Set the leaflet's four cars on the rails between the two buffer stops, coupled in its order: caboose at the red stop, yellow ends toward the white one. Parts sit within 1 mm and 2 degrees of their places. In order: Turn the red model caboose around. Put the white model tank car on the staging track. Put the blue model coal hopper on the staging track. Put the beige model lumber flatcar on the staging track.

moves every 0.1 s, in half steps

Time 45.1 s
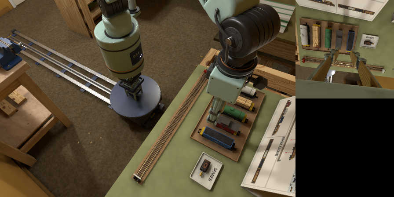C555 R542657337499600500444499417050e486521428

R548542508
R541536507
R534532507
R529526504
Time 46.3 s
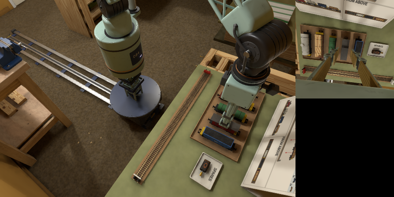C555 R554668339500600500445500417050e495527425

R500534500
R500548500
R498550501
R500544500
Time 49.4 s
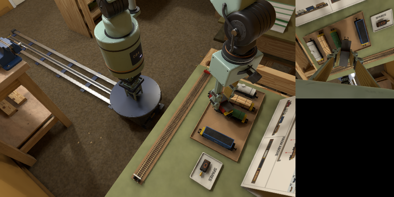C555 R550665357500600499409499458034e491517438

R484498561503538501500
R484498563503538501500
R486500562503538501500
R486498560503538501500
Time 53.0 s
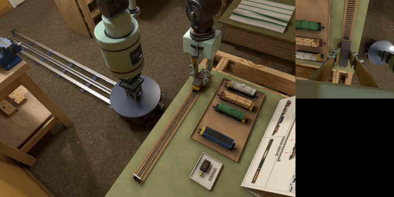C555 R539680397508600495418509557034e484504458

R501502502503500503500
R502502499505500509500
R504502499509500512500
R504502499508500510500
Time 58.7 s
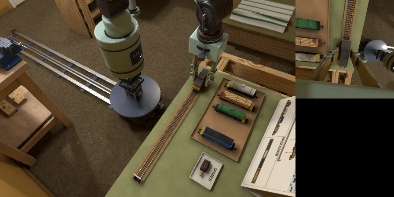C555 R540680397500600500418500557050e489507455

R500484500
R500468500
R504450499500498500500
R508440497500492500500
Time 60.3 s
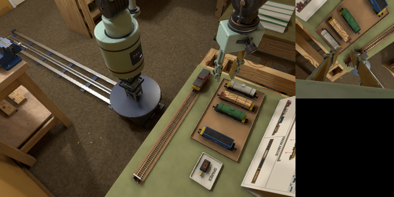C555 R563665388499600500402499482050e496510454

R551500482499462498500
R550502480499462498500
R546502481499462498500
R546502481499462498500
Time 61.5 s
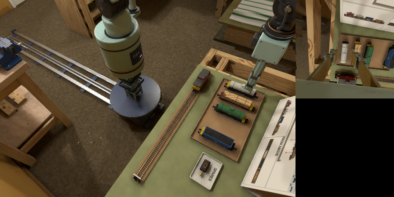C555 R587667378499600500444500417050e512523446

R502504499
hold
hold
hold
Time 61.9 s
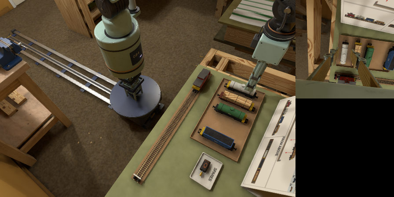C555 R587667378500600500445500417050e512523446

R500516500
R500534500
R502550499
R500552500
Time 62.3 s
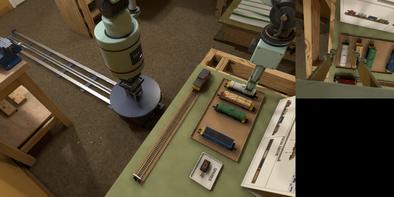C555 R587673378500600500445500417050e514526444

R500544500
R500534500
R500518500
R500508500
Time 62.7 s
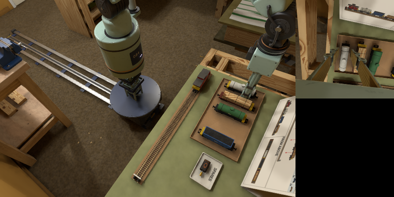C555 R587682378500600500445500417050e516529442

hold
hold
hold
R500500500500500500480
hold
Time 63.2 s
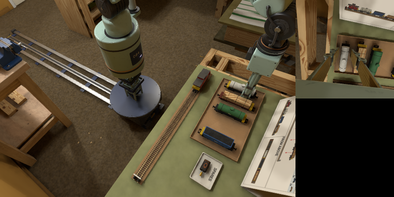C555 R587682378500600500445500417050e516529442

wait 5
R500500500500500500495
hold
hold
hold
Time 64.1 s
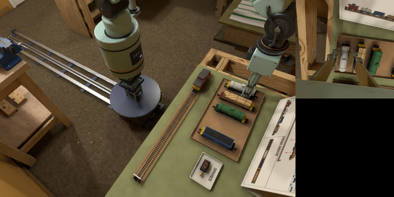C555 R587682378500600500445500417033e516529442

hold
R496484499500496500500
R491466499500492500500
R483442500502484499500
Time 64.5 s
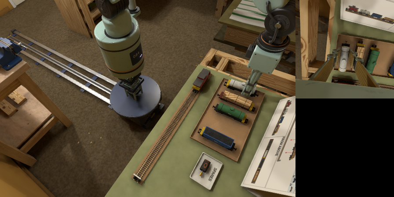C555 R586677378500600500449500414033e514527443

R476430498502474499500
R465432498503466501500
R459446498501464502500
R453472498501462502500
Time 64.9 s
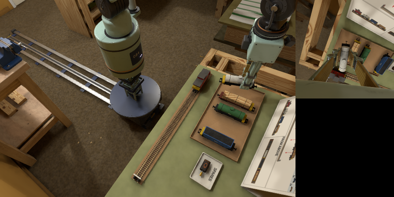C555 R578664377501600500472500404033e506519447

R446490498501462502500
R441500496501462502500
R435500496501462504500
R433498497501462502500
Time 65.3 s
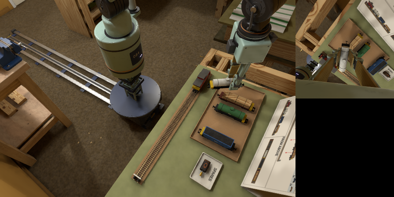C555 R565664377501600501502500400033e498514448

R431498497501462502500
R429500498501462504500
R428500496499462504500
R428498496499462503500
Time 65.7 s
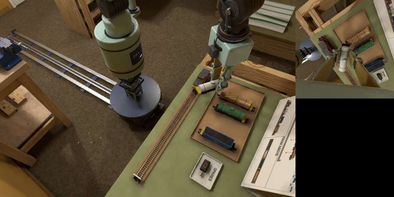C555 R550664376501600500531500405033e489510449

R431498497501462502500
R435498498501462504500
R440500498501462504500
R446500496499462503500
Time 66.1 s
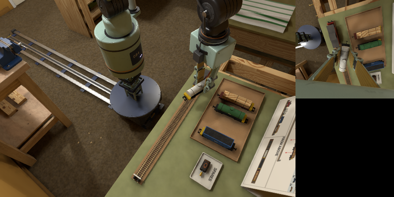C555 R536664376501600501558500418033e482506450

R450500497499462503500
R457510499499462503500
R466524500501464502500
R474538499501472502500
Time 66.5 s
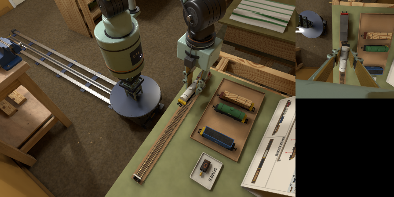C555 R527667375500600501578500438033e477505450

R480548499499480503500
R489544500498490501500
R496528499
R496512501
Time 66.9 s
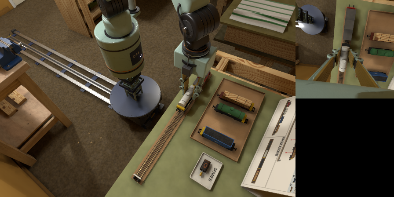C555 R525675375500600500582500443033e479508445

hold
hold
hold
R502506499
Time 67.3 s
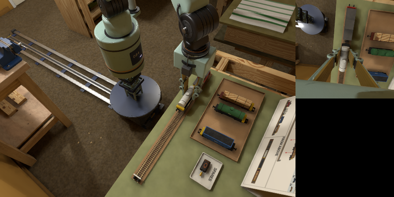C555 R525676375500600500582500443033e479508445

R502512499
R502514499498498501500
R500512500
R500510500
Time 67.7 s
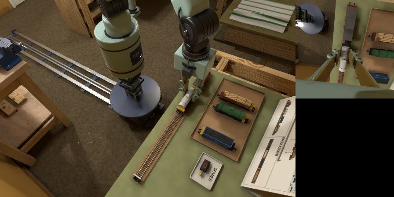C555 R525679375500600500582500443033e480509444

R500510500
R500506500
R500504500
R500504500503500501500
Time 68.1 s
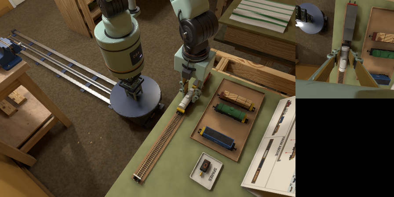C555 R525680375500600500583500443033e481510443

R502504499503500503500
R503504497505500507500
R504502499506500511500
R502502499506500511500
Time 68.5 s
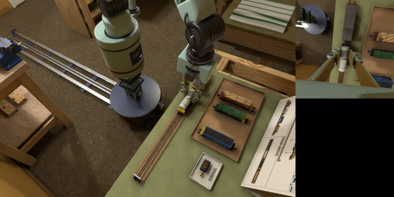C555 R525681375494600504582507444033e483512441

R504502499505500507500
R501502497
R501502497
hold
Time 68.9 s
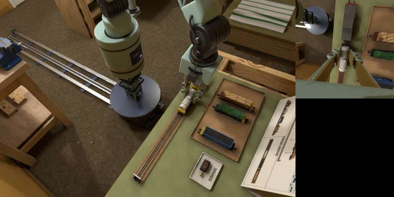C555 R526681374492600505582509444033e485513439

R502502499
R500502500497500497500
R498502501493500492500
R496502501491500488500
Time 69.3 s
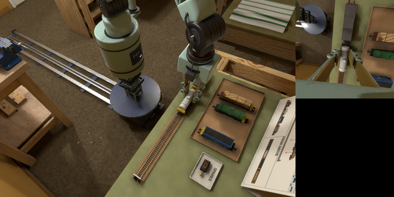C555 R525681375497600501582503443033e484512441

R498502501494500489500
R501502502
hold
hold
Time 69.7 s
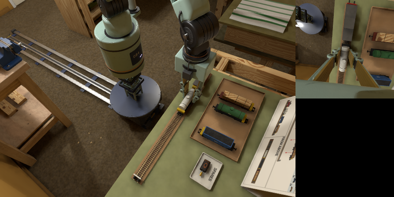C555 R525681375499600500582501443033e481510442

R500500500
hold
hold
hold
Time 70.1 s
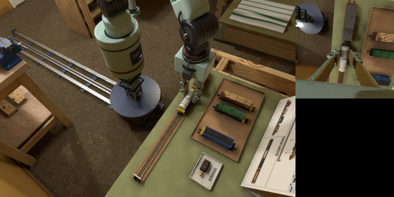C555 R525681375500600500582500443033e481510443

R500500500500500500516
hold
hold
hold
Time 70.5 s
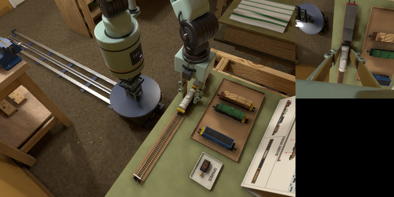C555 R525681375500600500582500443050e481510442

hold
hold
R500496500
R500482500
R501464497500504500500
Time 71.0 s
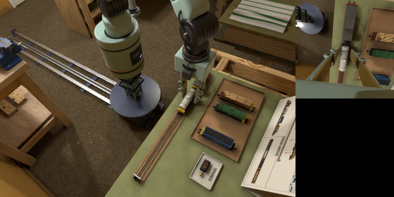C555 R525679375500600500582500443050e481509443

R505446492500510500500
R507438485500518500500
R509448478500528500500
R513464470500536500500
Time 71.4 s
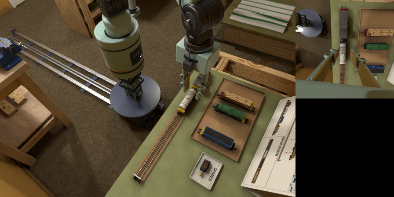C555 R527667372500600499574499433050e477506448

R517486464503538501500
R519498459503538501500
R521504452500538500500
R524502449497540499500
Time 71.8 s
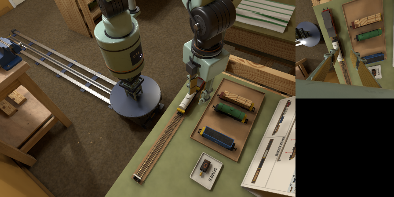C555 R531665363500600501551501414050e480510442

R525500446497540499500
R526502444497538499500
R528502441497538499500
R528502441497538499500
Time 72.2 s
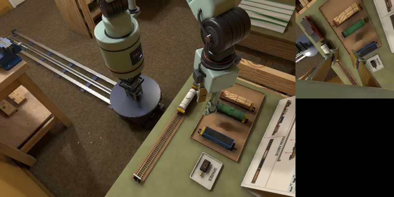C555 R536665351500600501523501403050e484516434

R528500441497538499500
R528500441497538499500
R526502444497538499500
R525502446497538499500
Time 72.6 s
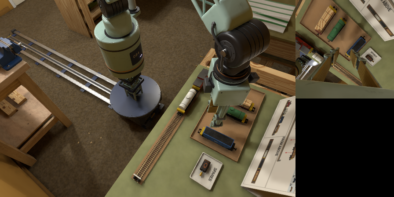C555 R542665338499600501494501400050e488524426

R525502451497538499500
R522502454497538499500
R519504459497538499500
R515504465497536499500
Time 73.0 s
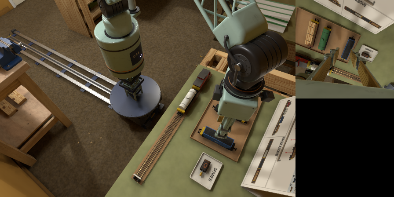C555 R547666328499600501465501406050e492531419

R513508472497534499500
R512508479497528499500
R508508487497518499500
R504504492497508499500
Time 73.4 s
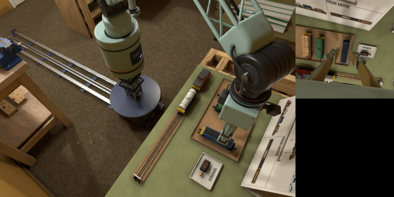C555 R549667323500600501446500416050e494535415

R501502496
hold
R500500500
hold
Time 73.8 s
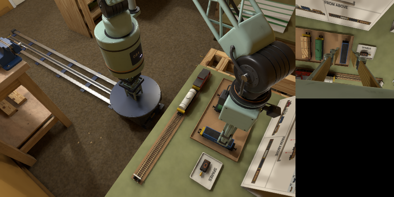C555 R549668323500600500445500416050e494535415

hold
R500516500
R500534500
R500548500
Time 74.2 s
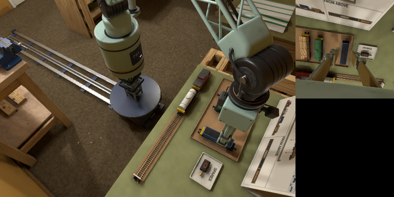C555 R549671323500600500445500416050e494536414

R500550500
R500544500
R500534500
R500516500
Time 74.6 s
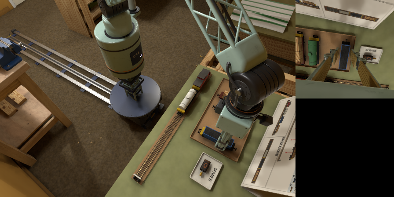C555 R549680323500600500445500416050e496540412

R500506500
R500504500
hold
R500500500
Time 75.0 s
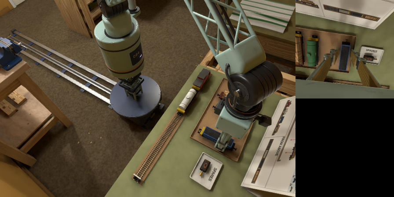C555 R549682323500600500445500416050e496540411

R500498500500500500480
hold
R500500500
hold
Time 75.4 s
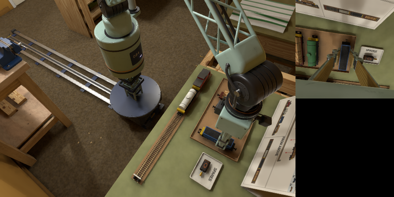C555 R549681323500600500445500416034e496540412

hold
hold
R500500500500500500495
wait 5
R498490501
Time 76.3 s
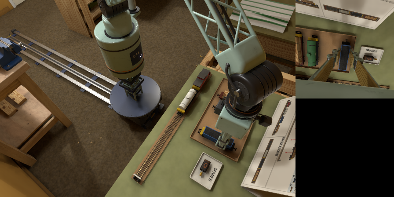C555 R549681323500600500445500416034e496540412

R494480502500496500500
R488464507502486499500
R482456509502478499500
R476460511502470499500
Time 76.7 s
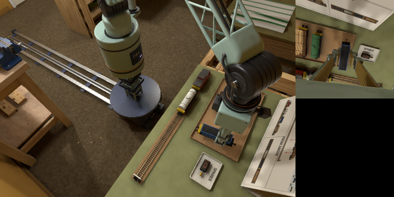C555 R546673324501600500456500410034e493536414

R472474512503466501500
R469488515503462501500
R464496517501462502500
R458498519501462502500
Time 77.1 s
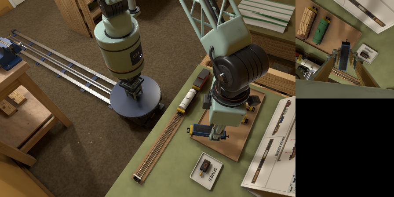C555 R539671328501600500484500401034e488531417

R456498520501462502500
R455500523501462502500
R453498523501462502500
R451496524503462501500
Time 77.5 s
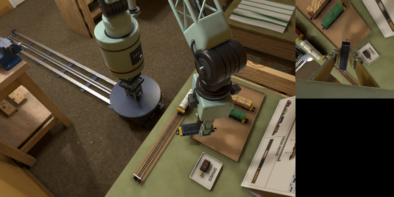C555 R529671333500600500513500401034e483525421

R449500525503462501500
R449500525503462501500
R451498524501462502500
R452498521501462504500
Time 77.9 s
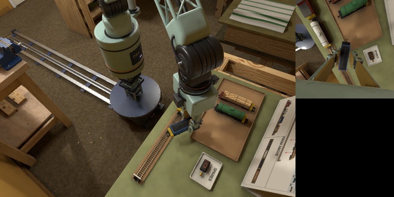C555 R518671338501600500542500409034e477520425

R454498521501462504500
R458500519501462502500
R463498520501462502500
R468504518501464502500
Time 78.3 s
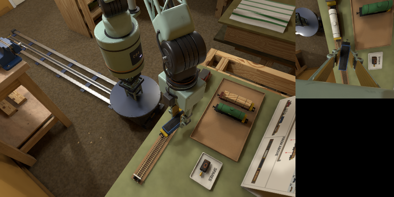C555 R509671342500600500567500425034e472516428

R471508515501464502500
R476512509501468502500
R480514509500476500500
R488514507500484500500
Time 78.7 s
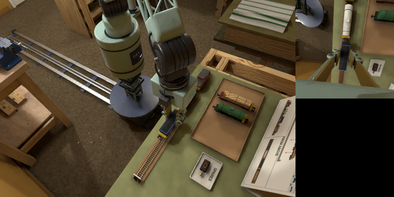C555 R504674344500600500581500442034e469515429

R493508505500492500500
hold
R498502501
hold
hold
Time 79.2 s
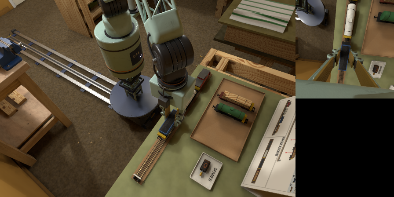C555 R504675345500600500582500443034e469515428

R500504500
R502510499500498500500
R502514499
R500512500
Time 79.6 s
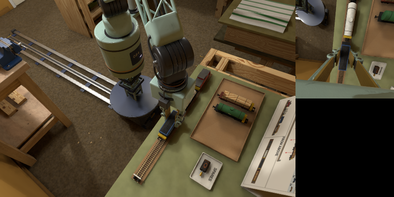C555 R504677345500600500583500444034e470516427

R500510500
R500508500
R500508500
R500506500
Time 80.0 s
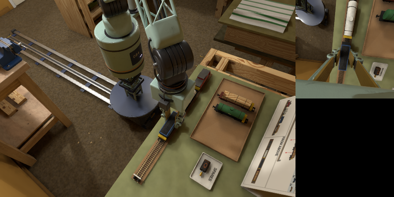C555 R504679345500600500583500444034e470516426

R502504499501500502500
R502502499502500506500
R502504499505500509500
R503504497508500510500
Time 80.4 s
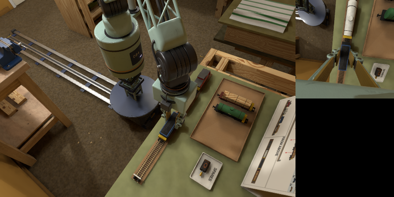C555 R504680345498600501583503444034e472518425

R503502497505500509500
R503502497503500508500
R502502499501500504500
hold
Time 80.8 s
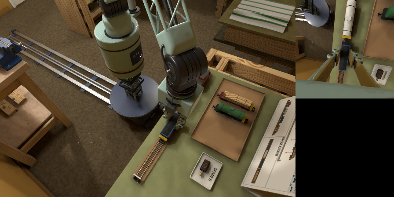C555 R505680344492599506582510444034e475521422

R502502499
hold
R500502500496500495500
R499502503495500491500
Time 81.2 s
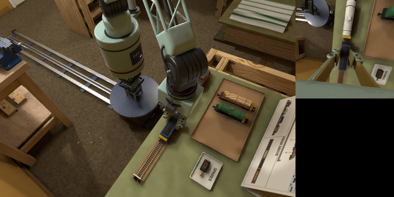C555 R505680344492600506582510444034e474520423

R497502503491500488500
R496502501493500492500
R498502501497500497500
hold
